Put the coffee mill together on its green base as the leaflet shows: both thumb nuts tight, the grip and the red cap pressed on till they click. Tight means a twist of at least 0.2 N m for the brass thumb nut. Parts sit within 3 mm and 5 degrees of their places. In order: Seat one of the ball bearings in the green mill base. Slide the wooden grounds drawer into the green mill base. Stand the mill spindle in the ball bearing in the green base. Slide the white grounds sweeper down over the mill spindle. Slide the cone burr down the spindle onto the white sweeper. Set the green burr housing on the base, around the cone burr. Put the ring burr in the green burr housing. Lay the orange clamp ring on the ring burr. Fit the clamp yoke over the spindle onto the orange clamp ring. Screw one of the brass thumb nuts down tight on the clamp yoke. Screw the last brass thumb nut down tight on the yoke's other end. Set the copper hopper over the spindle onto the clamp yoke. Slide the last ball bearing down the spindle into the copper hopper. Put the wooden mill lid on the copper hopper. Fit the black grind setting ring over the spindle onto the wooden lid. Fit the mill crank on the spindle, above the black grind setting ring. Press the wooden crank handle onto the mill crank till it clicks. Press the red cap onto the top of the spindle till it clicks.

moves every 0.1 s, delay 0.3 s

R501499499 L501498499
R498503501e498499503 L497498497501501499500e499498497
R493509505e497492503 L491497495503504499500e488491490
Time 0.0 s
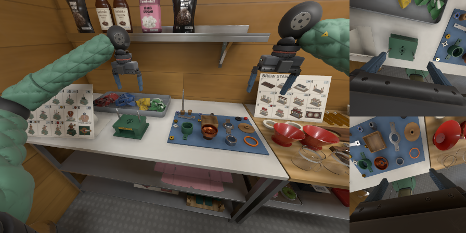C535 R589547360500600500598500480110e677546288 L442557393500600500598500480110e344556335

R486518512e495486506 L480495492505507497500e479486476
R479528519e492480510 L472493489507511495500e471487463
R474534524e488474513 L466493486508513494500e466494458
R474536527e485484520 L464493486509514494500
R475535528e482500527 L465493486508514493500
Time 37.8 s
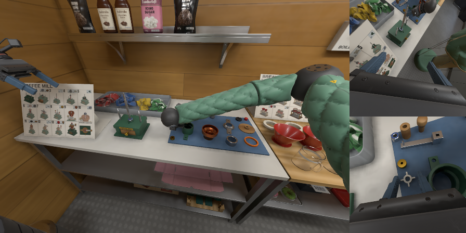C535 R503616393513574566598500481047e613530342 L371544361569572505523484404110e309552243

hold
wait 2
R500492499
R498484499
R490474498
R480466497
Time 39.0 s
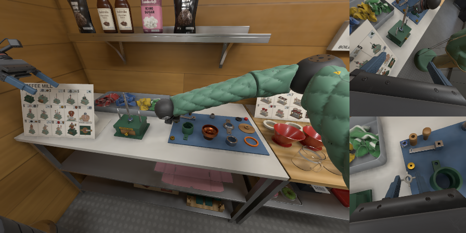C535 R493600392513574566598500481039e605520343 L371544361569572505523484404110e309552243

R465459496
R464460495500499500500
R464459495
R463459495
R464459496
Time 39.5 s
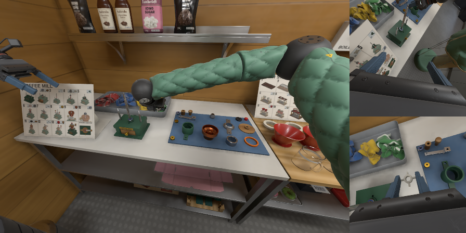C535 R474579390513574566598500481039e589510344 L371544361569572505523484404110e310552244

R464460495501499500500
R464462495
R461472495
R460481495
R468492496
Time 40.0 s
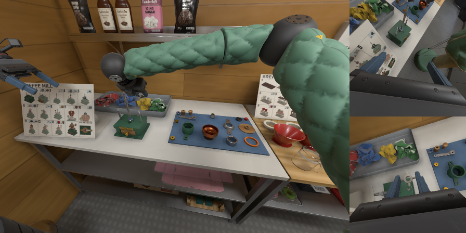C535 R454558387512574566598499483039e571500342 L372544361569572505523484404110e310552244

R479498497
R490500498
R496500498
hold
hold
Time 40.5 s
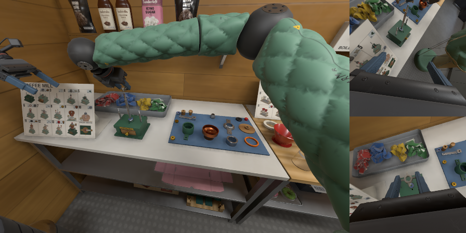C535 R438553385512574566598499483039e557498341 L372545361569572505523484404110e310552244

hold
R501501499
R501506499500499500500
R501513498
R501519498
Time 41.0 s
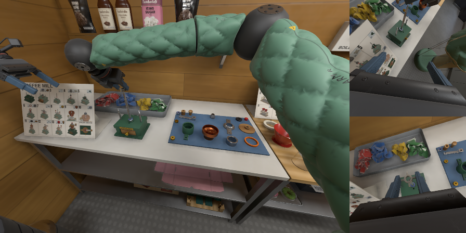C535 R437553385512574566599500483039e556498341 L372544361569572505523484404110e310552244

R500526499
R500532499
R501535498
R501536498
R501535498
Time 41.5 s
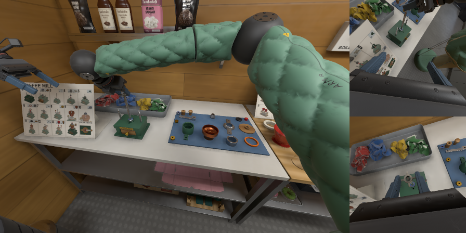C535 R437563385511574566599500484039e556504343 L372544361569572505523484404110e310552244

R501536498e492528509
R501536499e492527508
R501533499
R500525499
R500519499
